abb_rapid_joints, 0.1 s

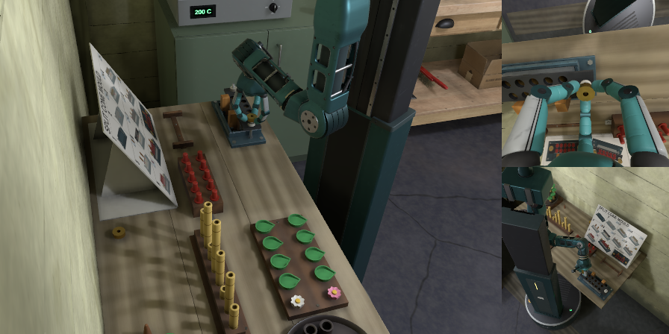R joints 94 -8 113 -34 -83 -123, 3 -281 909, -2 -1 -100, 90 44 -2, 23, tips 0 -19 152, 17 10 152, -18 10 152. Torso joints 811. Base. Camera 910 544 1741, -57 -51 -64, -70 71 6
MoveAbsJ [94.5,-8.0,113.2,-34.2,-83.0,-123.3], vmax, fine, tool0;
g_MoveTo 23.5;
Set_thumb [0.0,-19.1,151.9];
Set_index [17.5,10.1,151.7];
Set_middle [-18.0,10.4,151.7];
Set_torso [811.4];
Set_base [0.0,0.0,0.0];

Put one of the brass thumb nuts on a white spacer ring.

MoveAbsJ [94.4,-7.9,113.0,-34.2,-82.9,-123.3], vmax, fine, tool0;
g_MoveTo 26.4;
Set_thumb [0.0,-21.4,152.0];
Set_index [19.0,10.9,151.9];
Set_middle [-19.5,11.2,151.8];
